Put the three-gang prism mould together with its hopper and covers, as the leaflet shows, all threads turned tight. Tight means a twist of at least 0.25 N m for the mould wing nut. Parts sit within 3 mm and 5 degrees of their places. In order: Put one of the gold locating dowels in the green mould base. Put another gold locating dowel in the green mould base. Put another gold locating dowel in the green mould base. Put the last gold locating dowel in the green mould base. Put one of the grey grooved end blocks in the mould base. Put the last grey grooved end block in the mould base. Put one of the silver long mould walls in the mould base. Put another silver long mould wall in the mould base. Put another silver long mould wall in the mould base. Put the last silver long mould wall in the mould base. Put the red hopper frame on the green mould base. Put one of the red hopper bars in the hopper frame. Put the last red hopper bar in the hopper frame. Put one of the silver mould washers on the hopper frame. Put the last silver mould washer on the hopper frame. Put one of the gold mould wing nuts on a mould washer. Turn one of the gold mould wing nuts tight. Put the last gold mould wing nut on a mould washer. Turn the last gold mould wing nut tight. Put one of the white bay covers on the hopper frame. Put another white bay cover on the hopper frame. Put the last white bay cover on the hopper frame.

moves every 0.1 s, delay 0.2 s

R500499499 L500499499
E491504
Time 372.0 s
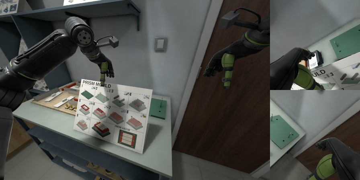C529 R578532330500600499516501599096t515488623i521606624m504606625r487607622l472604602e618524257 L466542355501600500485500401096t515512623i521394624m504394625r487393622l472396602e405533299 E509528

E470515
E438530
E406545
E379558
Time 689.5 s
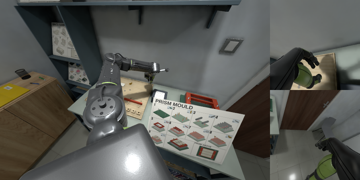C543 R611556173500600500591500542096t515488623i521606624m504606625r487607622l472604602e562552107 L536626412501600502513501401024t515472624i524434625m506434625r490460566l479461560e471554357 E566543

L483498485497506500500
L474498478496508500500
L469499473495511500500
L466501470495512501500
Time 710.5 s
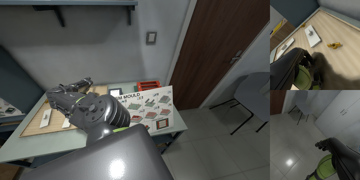C543 R612555173500600500591500542096t515488623i521606624m504606625r487607622l472604602e563552107 L384657382501600501598499517014t517473606i517433608m506457575r490460566l478461559e418575317 E566543

L501499500
L501500500
hold
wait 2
Lt500495500i500505500
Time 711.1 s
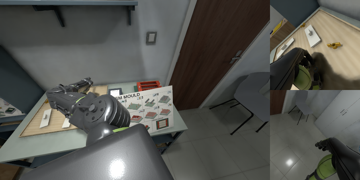C543 R612555173500600500591500542096t515488623i521606624m504606625r487607622l472604602e563552107 L384657382501600501598499517014t517473606i517433608m506457575r490460566l478461559e418575317 E566543

hold
L501499500i501505500
Li501505500
Lt500499500i501505500
Lt500498500i500505500
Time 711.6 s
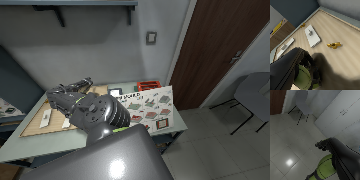C543 R612555173500600500591500542096t515488623i521606624m504606625r487607622l472604602e563552107 L384657382501600501598499517006t517468606i518439608m506457575r490460566l478461559e418575317 E566543

Lt500497500i500505500
Lt500501500i500501500
Lt501498499i501502498m500500498r500500498l501500499
L501500500t501497498i501503497m500500497r500500497l501500497
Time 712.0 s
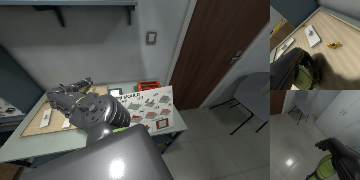C543 R612555173500600500591500542096t515488623i521606624m504606625r487607622l472604602e563552107 L384657382501600501598499517003t517468607i518443608m506457575r490460566l478461559e418575317 E566543

Lt500496498i500504498m500500497r500500497
L501500500t500496498m500500497r500500497l501500497
Li501505498m500500497r500500497
Lm500500497r500500497l500500498
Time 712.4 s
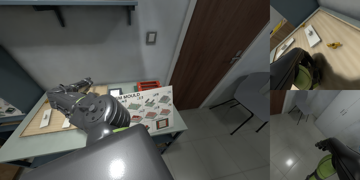C543 R612555173500600500591500542096t515488623i521606624m504606625r487607622l472604602e563552107 L384657382501600501598499517003t518467606i518442608m506457571r490460562l479461556e418576317 E566543

Lm500500497r500500497l500500498
hold
Lm500500497r500499498l500499498
hold
hold
